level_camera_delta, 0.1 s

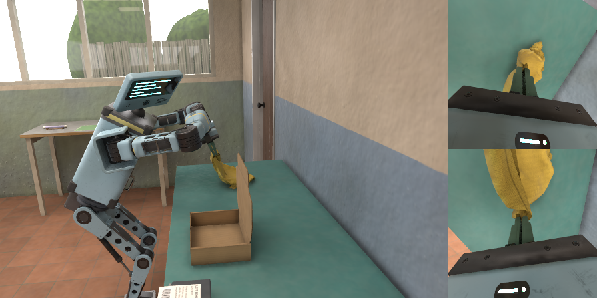R -66 498 1705, 35 94 3, 93 -35 9, 2. L -87 499 1903, 34 94 4, 93 -35 9, 3. Base. Camera 693, -1 27 96, 100 3 0

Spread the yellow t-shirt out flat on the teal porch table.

R472531497500500508498 L471530497499500508497 B500500500
